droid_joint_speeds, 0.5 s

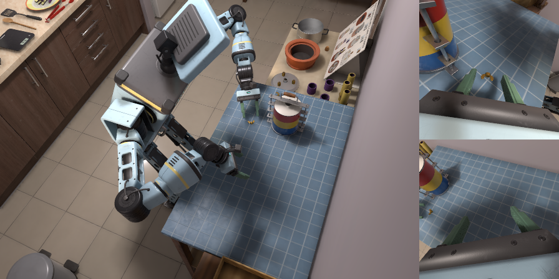R joints 121 62 -83 128 -104 65 35, 504 -193 205, 51 35 -78, 57 -82 1, 92. L joints 95 77 -100 135 -126 17 10, 402 177 41, 41 -71 -57, -86 -50 1, 56. Torso joints 385. Base. Camera 760 -824 1376, -30 49 -82, 91 41 -9

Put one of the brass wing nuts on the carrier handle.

[0.00, 0.00, 0.00, 0.00, 0.00, 0.00, 0.00, 0.17, -0.24, -0.13, 0.14, -0.09, -0.34, 0.01, 0.25, 0.50, 0.000, 0.000, 0.000, 0.000]
